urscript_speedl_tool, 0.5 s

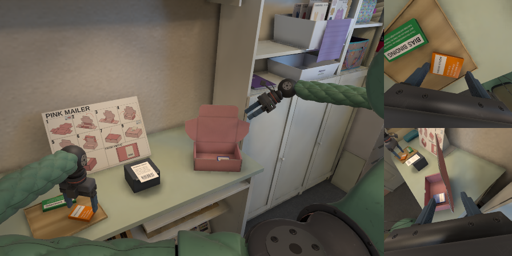R 293 552 1151, -77 64 -3, -1 3 100, 60. L -364 731 710, 0 100 0, 98 0 -17, 87. Base. Camera 782, 2 49 87, 100 -4 0

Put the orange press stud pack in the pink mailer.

speedl(in_tool([0.000, -0.001, 0.000, 0.00, 0.00, 0.00]), a=5) # right
rq_move(115) # right
speedl(in_tool([-0.001, -0.007, 0.026, 0.00, 0.00, -0.05]), a=5) # left
rq_move(40) # left
set_base([0.000, 0.000, 0.000])
